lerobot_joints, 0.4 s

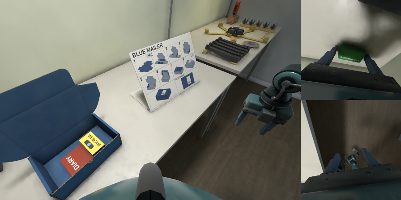R joints 89 74 -98 111 -93 82 -113, 400 -358 122, 0 0 -100, -50 -86 0, 68. L joints 71 74 -100 53 -85 46 25, 441 695 18, 25 23 -94, -69 72 -1, 86. Torso joints 383. Base. Head 0 44. Camera 111 0 535, 72 0 -70, 0 -100 0
{"right_j1.pos": 88.8, "right_j2.pos": 74.4, "right_j3.pos": -97.6, "right_j4.pos": 111.4, "right_j5.pos": -93.2, "right_j6.pos": 82.1, "right_j7.pos": -112.7, "right_grip.pos": 62, "left_j1.pos": 71.0, "left_j2.pos": 74.1, "left_j3.pos": -100.5, "left_j4.pos": 53.4, "left_j5.pos": -85.1, "left_j6.pos": 45.5, "left_j7.pos": 25.4, "left_grip.pos": 78, "t1.pos": 382.9, "forward.pos": 0.0, "left.pos": 0.0, "turn_left.pos": 0.0, "pan.pos": 0.0, "tilt.pos": 44.1}

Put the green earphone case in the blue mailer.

{"right_j1.pos": 88.8, "right_j2.pos": 74.4, "right_j3.pos": -97.6, "right_j4.pos": 111.4, "right_j5.pos": -93.2, "right_j6.pos": 82.1, "right_j7.pos": -112.7, "right_grip.pos": 62, "left_j1.pos": 71.0, "left_j2.pos": 74.1, "left_j3.pos": -100.5, "left_j4.pos": 53.4, "left_j5.pos": -85.1, "left_j6.pos": 45.5, "left_j7.pos": 25.4, "left_grip.pos": 71, "t1.pos": 382.9, "forward.pos": 0.0, "left.pos": -0.1, "turn_left.pos": 0.0, "pan.pos": 0.0, "tilt.pos": 44.0}
